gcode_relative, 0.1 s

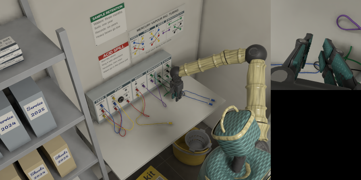R 706 -358 102, 0 -5 -100, 100 -1 0, 26. Base. Camera -166 687 1539, 56 -44 -71, -67 -74 -7

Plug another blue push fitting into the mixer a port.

G91 G1 X-7.9 Y-9.3 Z-2.6 A0.1 B-0.1 C-4.1 S25.6
